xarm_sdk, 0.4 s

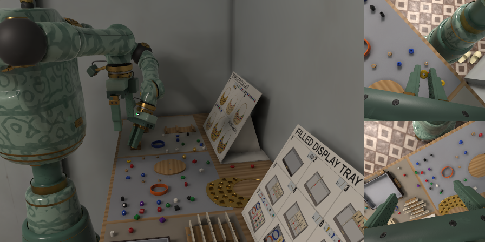R 364 -183 286, 0 0 -100, 0 100 0, 110. L 305 76 104, -33 -38 -87, -75 66 0, 16. Base. Camera 651 -1083 591, -13 94 -32, 99 13 -4
right.set_servo_cartesian([364.2, -183.1, 286.2, 179.9, -0.1, 180.0])
right.set_gripper_position(850)
left.set_servo_cartesian([304.9, 76.5, 103.7, -179.8, -29.9, -131.4])
left.set_gripper_position(125)
base.move(0.0, 0.0, 0.0)

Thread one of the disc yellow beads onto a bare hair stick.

right.set_servo_cartesian([364.1, -183.0, 286.3, 180.0, 0.0, 180.0])
left.set_servo_cartesian([290.9, 170.4, 151.2, -180.2, -30.4, -146.5])
left.set_gripper_position(100)
base.move(0.2, 0.2, 0.0)
